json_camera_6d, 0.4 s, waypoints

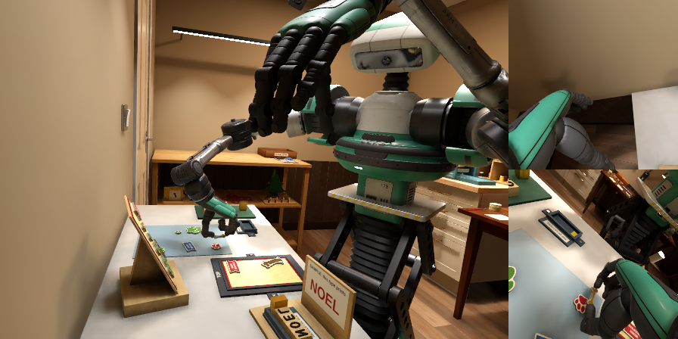R -98 195 873, -8 98 19, 91 0 41, 17, tips 17 24 107, 17 68 108, 6 44 66, -10 41 60, -22 41 54. L 46 -50 329, -8 98 18, 71 -7 70, 96, tips 15 12 123, 21 -106 124, 4 -106 125, -13 -107 122, -28 -104 102. Base. Camera 382, 8 -98 -17
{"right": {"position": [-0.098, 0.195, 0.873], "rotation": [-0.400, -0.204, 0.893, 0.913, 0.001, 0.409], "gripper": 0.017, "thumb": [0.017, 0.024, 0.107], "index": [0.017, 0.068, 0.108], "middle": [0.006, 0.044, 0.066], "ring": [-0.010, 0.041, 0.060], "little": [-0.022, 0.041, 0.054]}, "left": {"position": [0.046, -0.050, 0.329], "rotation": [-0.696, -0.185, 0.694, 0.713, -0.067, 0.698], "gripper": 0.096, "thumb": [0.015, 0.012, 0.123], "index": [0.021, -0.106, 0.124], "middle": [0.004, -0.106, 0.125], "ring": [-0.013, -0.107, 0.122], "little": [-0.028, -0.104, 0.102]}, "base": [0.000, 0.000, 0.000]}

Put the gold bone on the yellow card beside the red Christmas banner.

{"right": {"position": [-0.080, 0.203, 0.833], "rotation": [0.074, -0.176, 0.982, 0.994, 0.090, -0.058], "gripper": 0.002, "thumb": [0.017, 0.029, 0.105], "index": [0.018, 0.061, 0.105], "middle": [0.006, 0.044, 0.064], "ring": [-0.010, 0.043, 0.057], "little": [-0.022, 0.042, 0.051]}, "left": {"position": [0.046, -0.050, 0.329], "rotation": [-0.696, -0.185, 0.694, 0.713, -0.067, 0.698], "gripper": 0.096, "thumb": [0.015, 0.012, 0.123], "index": [0.021, -0.106, 0.124], "middle": [0.004, -0.106, 0.125], "ring": [-0.013, -0.107, 0.122], "little": [-0.028, -0.104, 0.102]}, "base": [0.000, 0.000, 0.000]}
